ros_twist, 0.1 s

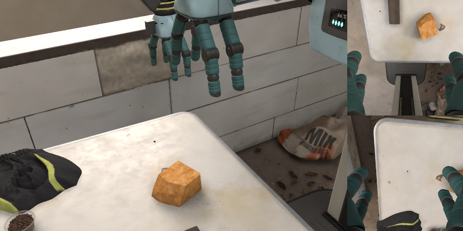R 398 -297 206, -1 0 -100, -9 100 0, 98, tips 19 -57 131, 19 58 132, -19 58 132, -19 -58 131. L 465 14 324, 0 0 -100, 0 -100 0, 112, tips 19 66 131, 19 -66 131, -19 -66 131, -19 66 131. Camera 680 424 516, -31 -80 -51, -92 40 -6

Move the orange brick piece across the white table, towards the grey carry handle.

right_twist: {linear: {x: 0.085, y: 0.214, z: -0.063}, angular: {x: -0.05, y: 0.00, z: 0.16}}
right_gripper: {position: 0.091}
right_thumb: {thumb_x: 0.000, thumb_y: -0.073, thumb_z: -0.010}
right_index: {index_x: 0.000, index_y: 0.124, index_z: -0.020}
right_middle: {middle_x: 0.000, middle_y: 0.124, middle_z: -0.020}
right_ring: {ring_x: 0.000, ring_y: -0.134, ring_z: -0.020}
left_twist: {linear: {x: 0.008, y: 0.163, z: 0.025}, angular: {x: 0.00, y: 0.00, z: 0.00}}
left_gripper: {position: 0.112}
left_thumb: {thumb_x: 0.000, thumb_y: 0.000, thumb_z: 0.000}
left_index: {index_x: 0.000, index_y: 0.000, index_z: 0.000}
left_middle: {middle_x: 0.000, middle_y: 0.000, middle_z: 0.000}
left_ring: {ring_x: 0.000, ring_y: 0.000, ring_z: 0.000}
